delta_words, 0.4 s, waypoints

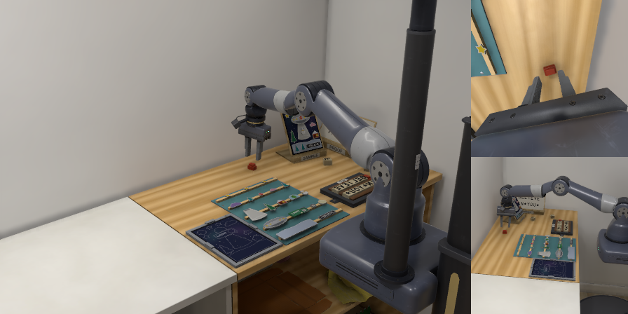R 52 786 1865, -6 100 4, -79 -7 61, 36. Base. Camera 844, -1 39 92, 100 1 0

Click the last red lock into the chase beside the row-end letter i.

R left 1 down 25 away 4 cw 1 close 11 B500500500
